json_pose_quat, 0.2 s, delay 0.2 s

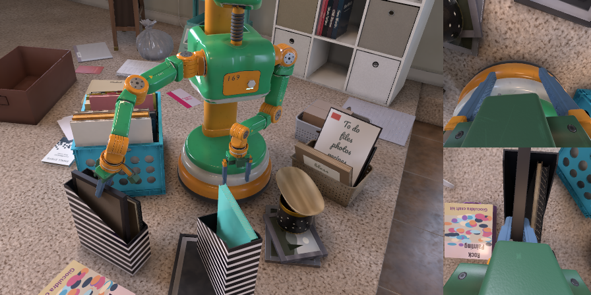R 308 -515 318, -24 -30 -92, -68 73 -7, 18. L 226 -31 183, 0 0 -100, 0 -100 0, 80. Camera 1236 -441 1159, -76 26 -60, 29 95 4
{"right": {"position": [0.308, -0.515, 0.318], "rotation": [0.170, 0.350, -0.916, 0.101], "gripper": 0.018}, "left": {"position": [0.226, -0.031, 0.183], "rotation": [0.001, -1.000, 0.000, 0.001], "gripper": 0.080}}

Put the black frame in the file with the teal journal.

{"right": {"position": [0.310, -0.510, 0.383], "rotation": [0.171, 0.351, -0.915, 0.100], "gripper": 0.000}, "left": {"rotation": [0.001, -1.000, 0.000, 0.000]}}
